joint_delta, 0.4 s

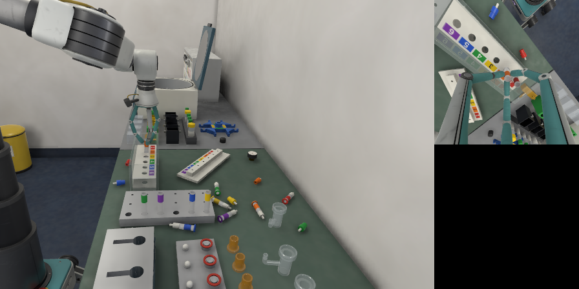R joints 75 3 -105 96 73 -73 -14, 443 176 107, -2 6 -100, -34 94 6, 16, tips 0 -12 197, 13 9 199, -13 8 199. Torso joints 510. Base. Camera 569 -812 541, 13 91 -40, 99 -11 8

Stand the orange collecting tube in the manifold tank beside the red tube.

R523476507499518458517499t500499500i499499500m499500500
